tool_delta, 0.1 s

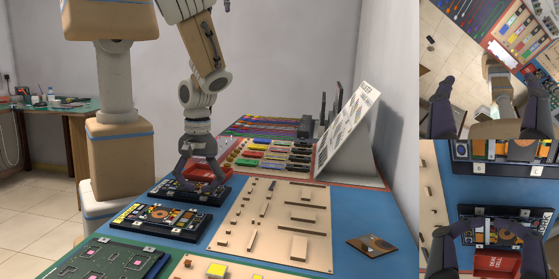R -27 323 730, 0 100 0, -95 0 31, 14, tips 0 -16 130, 0 15 131. L 29 -142 1275, 0 100 0, 42 0 -91, 126, tips 0 75 146, 0 -74 147. Base. Camera 1145, 0 26 97, 100 0 0

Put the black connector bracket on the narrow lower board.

R495491485500500500501t500500500i500501500 L500500500500500500500 B500500500
